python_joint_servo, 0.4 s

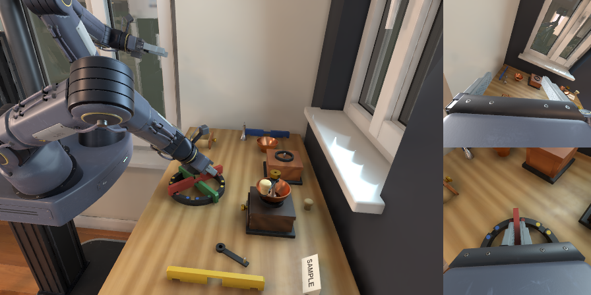R joints 8 61 34 115 41 -29 89, 481 54 45, 47 49 -73, 72 -69 0, 11. L joints 91 -52 -8 145 74 82 83, 251 342 377, 96 15 -24, 21 -95 24, 110. Torso joints 514. Base. Camera 584 -686 529, -8 88 -47, 99 11 3
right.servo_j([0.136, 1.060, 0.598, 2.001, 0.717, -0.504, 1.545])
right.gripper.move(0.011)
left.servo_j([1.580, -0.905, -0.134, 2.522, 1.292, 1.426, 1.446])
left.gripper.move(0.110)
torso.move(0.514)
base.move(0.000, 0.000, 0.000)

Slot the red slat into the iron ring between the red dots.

right.servo_j([0.158, 1.112, 0.600, 1.992, 0.662, -0.528, 1.557])
right.gripper.move(0.000)
left.servo_j([1.580, -0.905, -0.134, 2.522, 1.293, 1.426, 1.446])
